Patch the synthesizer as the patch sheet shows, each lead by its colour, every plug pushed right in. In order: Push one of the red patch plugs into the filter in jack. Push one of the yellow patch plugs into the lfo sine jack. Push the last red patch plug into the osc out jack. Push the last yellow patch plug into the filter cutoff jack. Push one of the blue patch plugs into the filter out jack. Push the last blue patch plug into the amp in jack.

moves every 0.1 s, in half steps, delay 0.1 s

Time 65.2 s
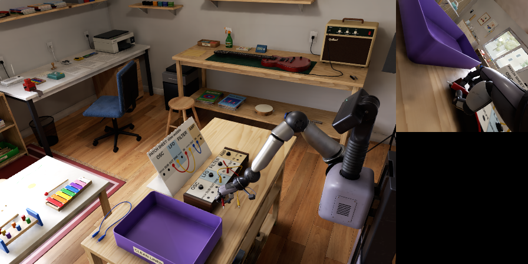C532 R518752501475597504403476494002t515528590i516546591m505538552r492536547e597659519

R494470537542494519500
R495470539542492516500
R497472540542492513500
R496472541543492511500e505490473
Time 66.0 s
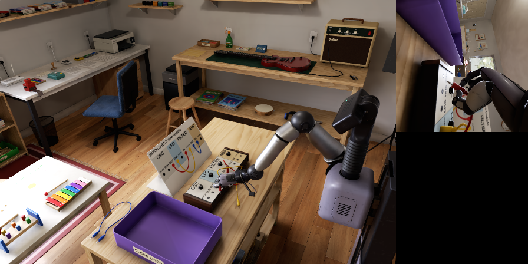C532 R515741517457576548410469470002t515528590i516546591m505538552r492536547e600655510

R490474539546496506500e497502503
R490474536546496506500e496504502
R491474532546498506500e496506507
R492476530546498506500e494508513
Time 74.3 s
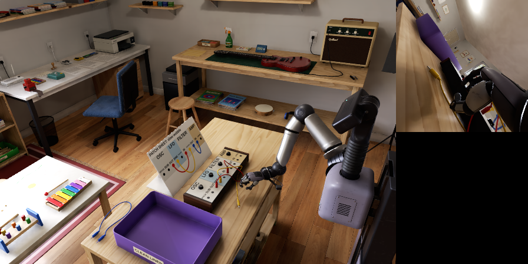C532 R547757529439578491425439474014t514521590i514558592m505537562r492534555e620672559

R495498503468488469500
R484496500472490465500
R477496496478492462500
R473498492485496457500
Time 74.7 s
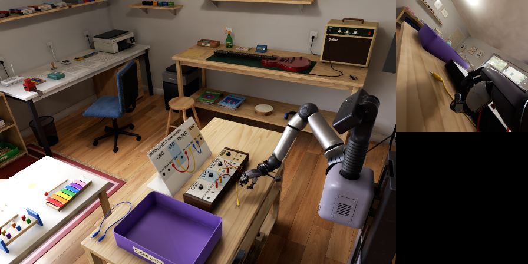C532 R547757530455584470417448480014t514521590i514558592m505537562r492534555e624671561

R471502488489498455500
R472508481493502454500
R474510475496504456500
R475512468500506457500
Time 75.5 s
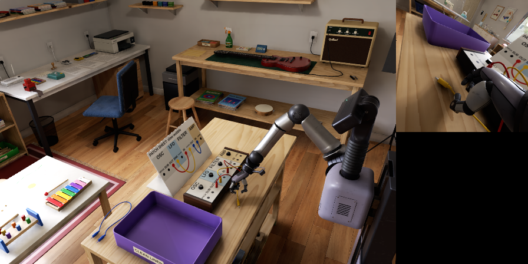C532 R540760522501593464401495485014t514521590i514558592m505537562r492534555e605662539

hold
hold
hold
R499502492507504501500
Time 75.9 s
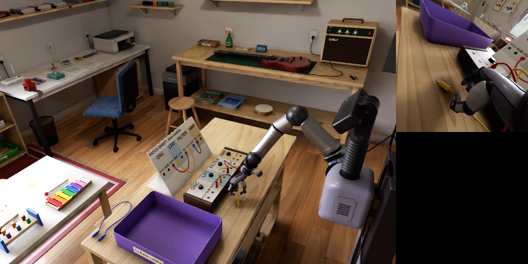C532 R539761521504594465401500487014t514521590i514558592m505537562r492534555e603661535

R498504485514508502500
R500508476521512503500e506494500
R505512470524514500500
R505518470525512498500e467480401
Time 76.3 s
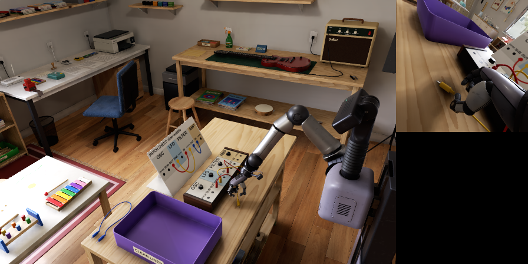C532 R538762519502596472400499492014t514521590i514558592m505537562r492534555e604661536

R503522473523512499500e458486378
R499522480516508500500e464500404
R501520490e477508445
R500514497503502503500e487508478
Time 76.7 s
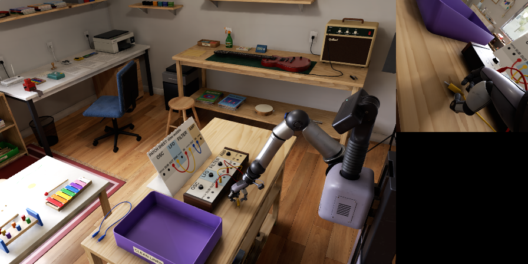C532 R539766515501599485400501499014t514521590i514558592m505537562r492534555e598658518

Re495504493
hold
hold
Rt500501500i500498500
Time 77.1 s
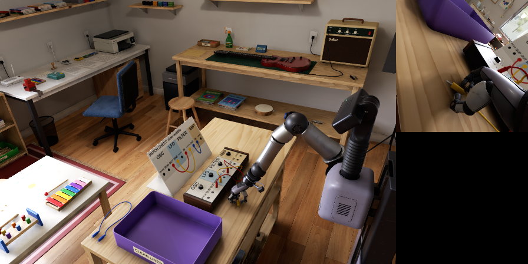C532 R539767515500599486400500499014t514521590i514558592m505537562r492534555e596659516

Rt501505500i501495500
Ri501495500
Ri501495500
Rt500502500i500495500
Ri501495500
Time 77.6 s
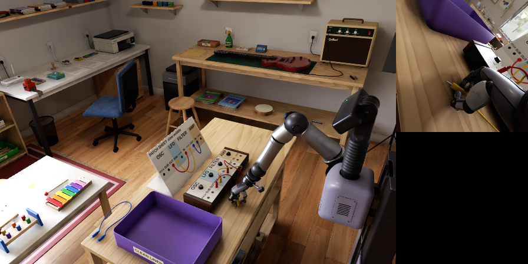C532 R539767514500599486400500499007t515525590i515553592m505537562r492534555e596659516

Rt500502500i501495500
Rt500502500i501494500
Rt500500499i500498499
Rt501510494i502489492m500500499r500500499
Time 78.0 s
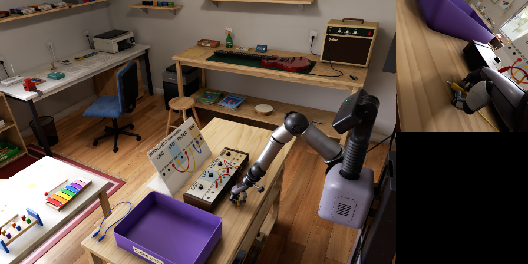C532 R539767514500599486400500499003t515527591i516548593m505537562r492534555e596659516

Rt503520487i504482485m500500497r500500497
Rt503525483i505479481
Rt503524484m500500497
Rt503523486i505479483m500500497r500500498
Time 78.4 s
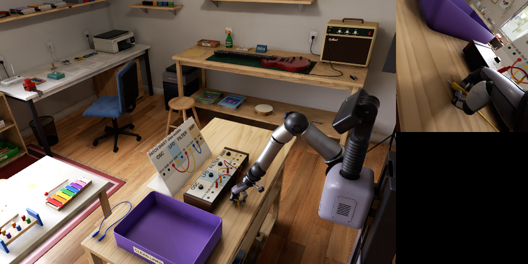C532 R539767514500599486400500499001t515528590i516546591m505537560r492534553e596659516

R501498498t502519489i504482487r500500498
R501490498t501514492i503485490m500500497r500500498
R501476498t501512494i503487492r500500498
R501466498m500500498r500500498
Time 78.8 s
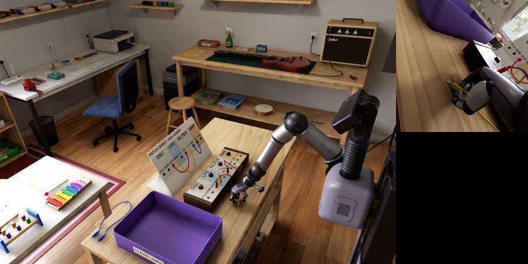C532 R539767514500599486400500499001t515528590i516547592m505537557r492534551e597659516

R500462500m500500498r500500498
R500470500
hold
Rm500501499r500501499
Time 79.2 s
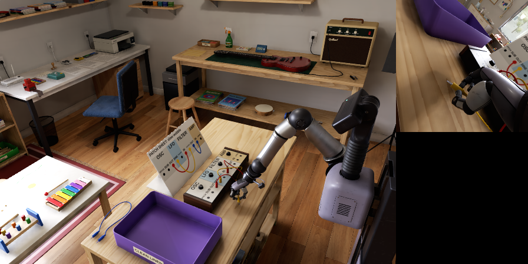C532 R539761515500599486400500499001t515528590i515546592m506537554r492534548e601655519

hold
hold
R500494503502498504500
R496488510503494508500r500501499
R494480522508486515500
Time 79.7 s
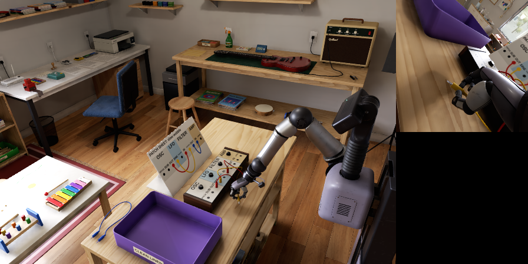C532 R539760515499599486400499499002t515528590i515546592m506538553r492535548e601655519

R492472533513480522500e506490490
R493468542517476529500e506490484
R491464543520474531500
R491464543522474530500
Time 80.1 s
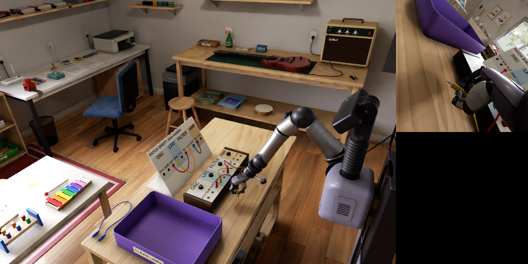C532 R537756520488599492402488488002t515528590i515546592m506538553r492536547e603653518

R493466544523474528500
R494470543524476527500
R496470541527476527500
R497472540527476527500
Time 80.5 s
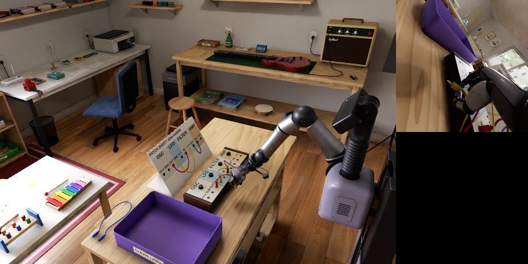C532 R535750529471596503409473470002t515528590i515546592m506538553r492536547e604653518

R498472541529476525500
R498474541529474525500
R500476540530474524500
R501478538530474524500
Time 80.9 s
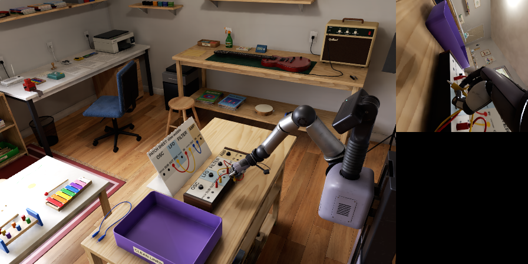C532 R534745537455588514420466451002t515528590i515546592m506538553r492536547e604653519

R502480540531476522500
R504480541531476522500
R504478541531476522500
R504478541531474522500
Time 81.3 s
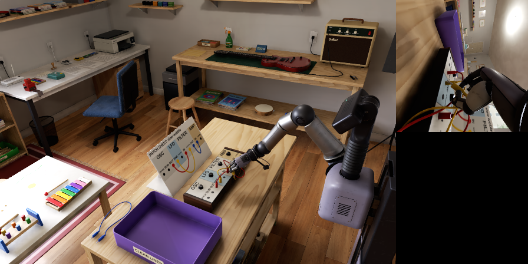C532 R534741545440577521434467433002t515528590i515546592m506538553r492536547e604654522

R505480539532474521500
R507482541532474521500
R507480541532474521500
R505480539531476522500
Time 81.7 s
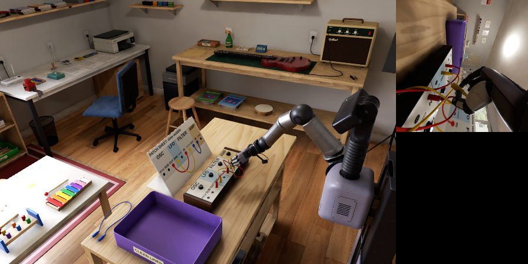C532 R534737552427564524450475417002t515528590i515546592m506538553r492536547e604655527

R502482537531476522500
R501482535531476522500
R499482534530476521500
R496488531530478521500
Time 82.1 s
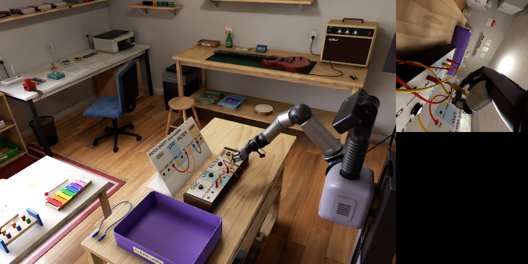C532 R535733560416548523466486407002t515528590i515546592m506538553r492536547e604657531

R495498527525482520500
R496522520518486516500
R498542511512492511500
R499548504
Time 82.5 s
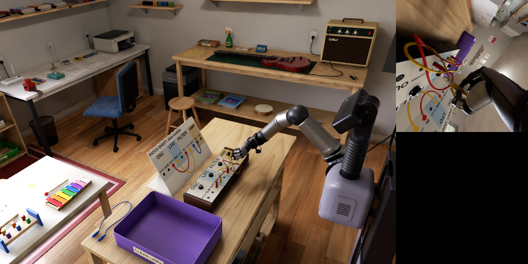C532 R534733565408535519479498402002t515528590i515546592m506538553r492536547e603662536

R498538499
R500522497
hold
hold
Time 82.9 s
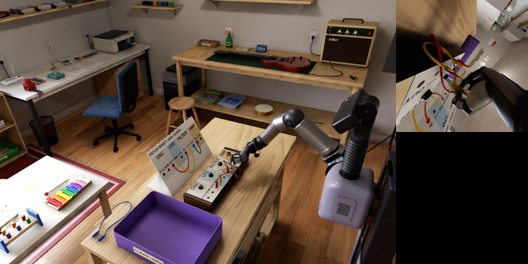C532 R533740566407532518481500402002t515528590i515546592m506538553r492536547e601667540

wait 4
R500496497
hold
hold
hold
R500510494497498503500
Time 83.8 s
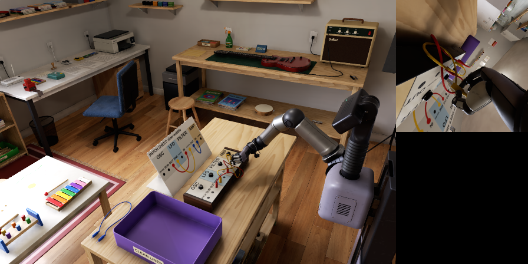C532 R533740566407532519480500402002t515528590i515546592m506538553r492536547e601667540

R501520493496498507500
R501524493495500509500
R501522493
R501516496
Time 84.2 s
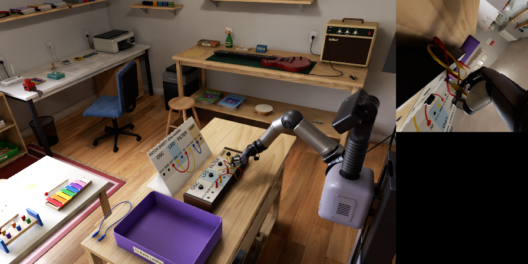C532 R533743565406529517481497402002t515528590i515546592m506538553r492536547e601670542

R501510496
R502504501t501514493i503486491
R502502504
R500500506
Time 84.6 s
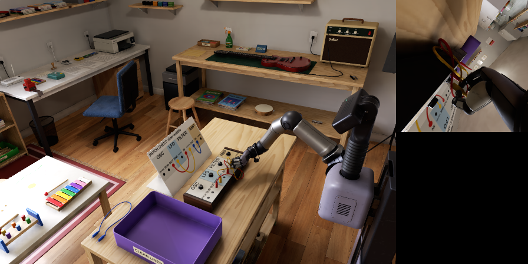C532 R533746565406528518481497402002t515528590i515546592m506538553r492536547e600671543

R502498504
R502498501
R500500500
R500506497
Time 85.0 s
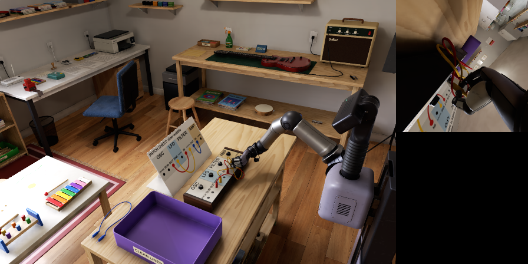C532 R534746566406529518481497402002t515528591i516546592m506538553r492536547e600672543

R500512497
R501512498
hold
Rt503516491i504484489
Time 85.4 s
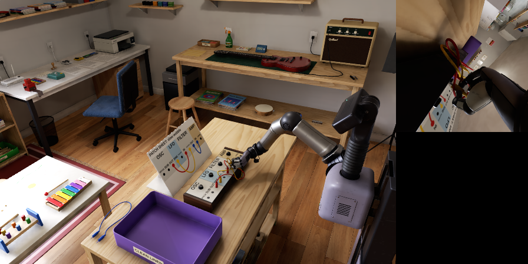C532 R534747566406528518481497402002t514528590i516546592m506538553r492536547e600673544

R498502499500500500500t503519489i504482486
Rt504521487i505480484
R500502497t504524483i506477480
R501510498t505526481i507476478
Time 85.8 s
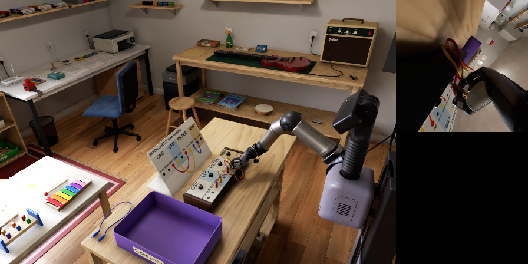C532 R534747566406528517481497402001t514528590i515546592m506538553r492536547e600673544

R500516500
R502524501
R499524502t505526481i507475478
R502526501
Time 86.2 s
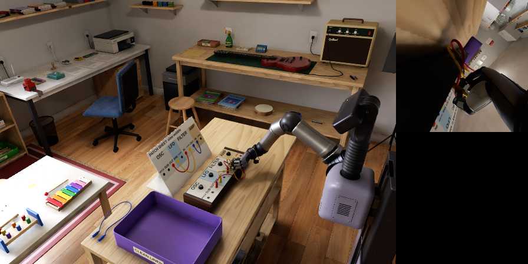C532 R534749566405527517481497402000t513529590i515547593m506538553r492536547e600675545

R500526503
Rt507526481i507474476
hold
R498506499
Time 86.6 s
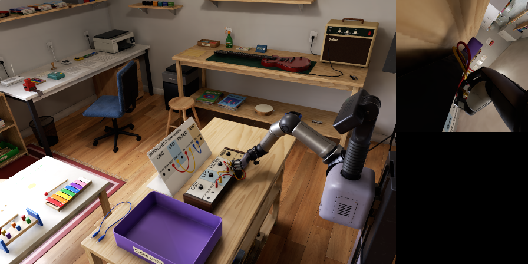C532 R534750566405527517481497402000t512530590i515547593m506538553r492536547e599676545

R497498497
R498496496
hold
hold
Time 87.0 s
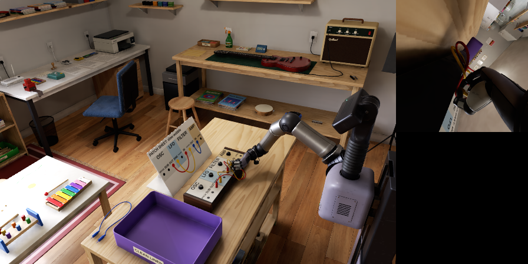C532 R534750566406528518481497402000t513529591i515547593m506538553r492536547e599675545

hold
Rt505524483i506476479r500500501
Rt503513493i503488490m500499504r500499504
Rt502499499i500504497m500500506r500499506
Rt501492501i499511499m500499508r500500506
Rt501491501i499512499r500499505
R500500497t501491502i499510500
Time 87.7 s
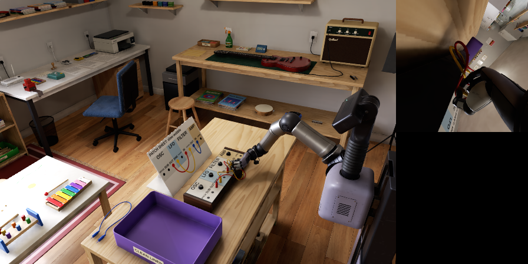C532 R534750566406528518481497402004t514527590i515550591m506537559r492535552e599675545

Rt500497500i499506500m500500502r500499502
Rt500500499i499504500
Rt500502499
Ri500500501
R503496497
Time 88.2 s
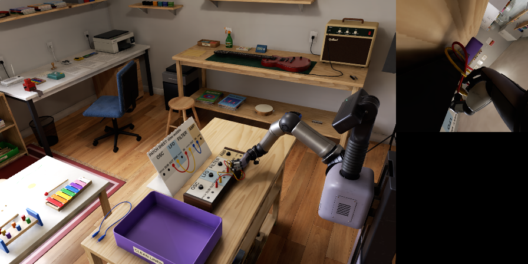C532 R534750566406528517481497402015t514521591i514561591m506536563r492534555e599675545

R510492495i500498501
R522482496499500502500i500498500
R539470495497502500500i500498500
R551464502491508498500i500498500
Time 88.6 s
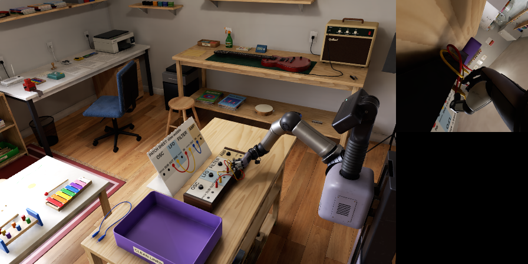C532 R536748566406528517481496402014t514522591i514559592m506536563r492534555e600674545

R556464515484514497500
R556470528474520496500
R555476538470526495500
R554482542467528495500
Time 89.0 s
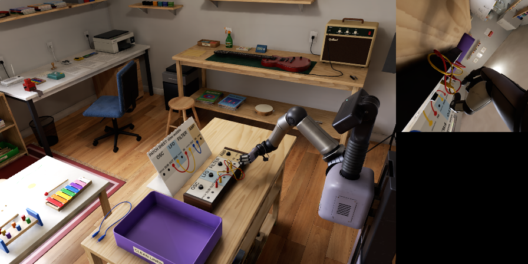C532 R546743569408532523471486405013t514522591i514558592m506536563r492534555e606667545

R555484543466530496500
R557484545466530496500
R558484546464530498500
R558486546464530498500
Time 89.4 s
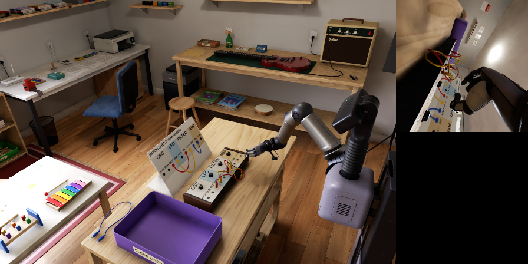C532 R556740578414540532454468417013t514522591i514558592m506536563r492534555e613664549

R559486544466532499500
R559486544466532499500
R561486543466530499500
R561488543467530501500
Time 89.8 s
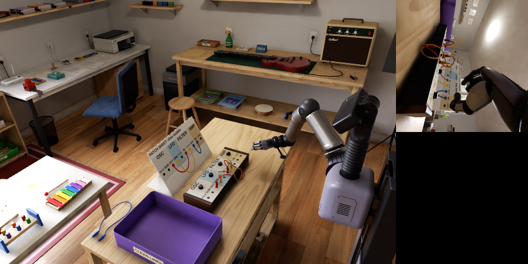C532 R567738586421549538440452437013t514522591i514558592m506536563r492534555e621662552

R561486543467530501500
R562488541466532502500
R562488541466532502500
R564488543468532503500
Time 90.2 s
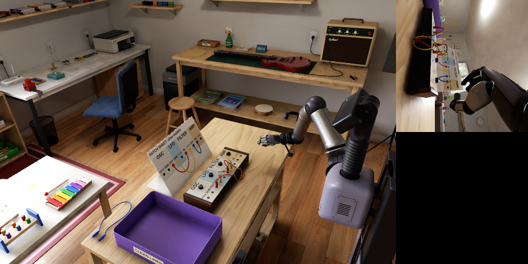C532 R579736595428556541430440461013t514522591i514558592m506536563r492534555e628659554

R566488543466532505500
R568488541466532505500
R569490542466532505500
R571490541468532503500
